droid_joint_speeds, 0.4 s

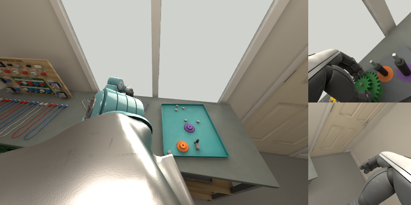R joints 120 26 -61 98 80 -114 66, 459 -111 506, 0 0 -100, 100 0 0, 96, tips 15 -12 123, 21 106 124, 4 106 125. L joints -31 27 75 99 42 -71 6, 113 719 72, 0 -1 -100, -49 -87 1, 35, tips 14 -21 124, 24 -70 125, 6 -72 126. Torso joints 315. Base. Head 71 42. Camera 92 80 578, 24 71 -66, 95 -32 0

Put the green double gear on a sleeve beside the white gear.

[0.00, 0.00, 0.00, 0.00, 0.00, 0.00, 0.00, 0.00, 0.000, 0.000, 0.000, 0.000, 0.000, 0.000, 0.000, 0.000, 0.000, 0.00, 0.00, 0.00, 0.00, 0.00, 0.00, 0.00, 0.51, 0.002, 0.012, 0.000, 0.000, -0.014, 0.000, 0.000, -0.012, 0.000, 0.000, 0.000, 0.000, 0.000, 0.00, 0.00]
